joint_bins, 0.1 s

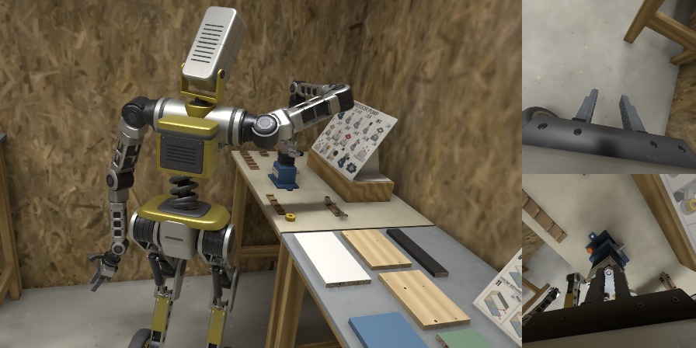R joints -49 127 54 100 112 -85 -141, 440 -288 1002, 0 0 -100, -1 -100 0, 16. L joints 9 22 -121 30 43 -33 22, 20 411 367, -23 46 -86, 83 56 8, 40. Torso joints 361. Base. Camera -1180 -389 1448, 92 12 -36, 17 -98 11

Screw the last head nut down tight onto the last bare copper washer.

132 130 122 128 131 131 172 0 128 128 128 128 128 128 128 92 128 128 128 128
